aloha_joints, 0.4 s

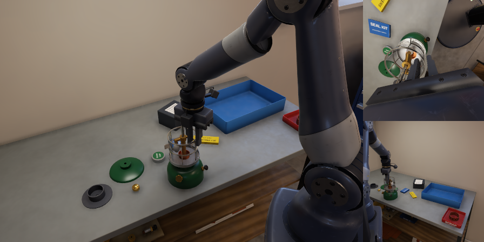R joints 25 28 99 0 54 -98, 418 -167 188, 0 0 -100, -96 29 0, 20. Torso joints 543. Base. Camera 232 449 710, 28 -77 -57, -95 -31 -6
[0.435, 0.483, 1.722, -0.006, 0.939, -1.711, 0.18, 0.543, 0.000, 0.000, 0.000]

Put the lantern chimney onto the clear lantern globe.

[0.431, 0.363, 1.623, -0.005, 1.158, -1.708, 0.18, 0.543, 0.000, 0.000, 0.000]
